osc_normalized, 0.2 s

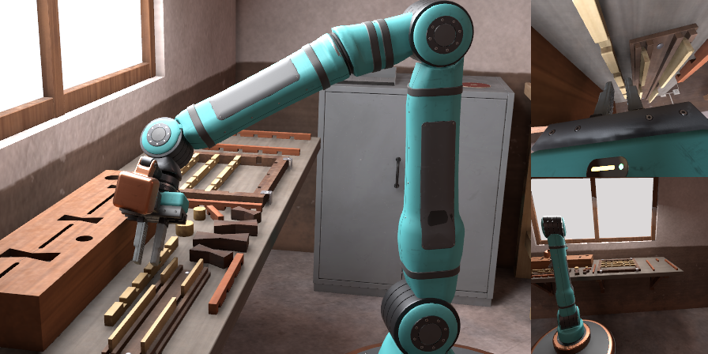R 600 195 45, 10 61 -79, -99 16 0, 21. Camera 369 1407 546, 2 -96 -28, -100 -2 1

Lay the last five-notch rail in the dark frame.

[0.001, -0.002, -0.033, 0.000, 0.000, 0.000, 0.62]
